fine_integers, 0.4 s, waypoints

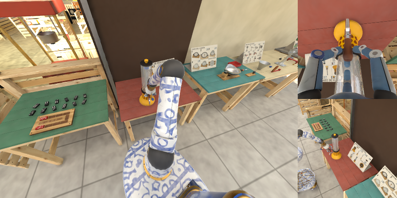R 539 -302 204, 40 -19 -90, 77 59 22, 33, tips 0 -24 145, 22 11 146, -22 12 146. Base. Camera 3 104 873, 54 -40 -74, -60 -80 0
53930,-30191,20368,12448,23740,279,3280,0,-2353,14532,2210,1146,14598,-2180,1179,14583,0,0,0

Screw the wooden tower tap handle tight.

54131,-30505,20642,1657,27040,3122,3762,0,-2640,14634,2293,1287,14670,-2342,1356,14671,-10,8,-1
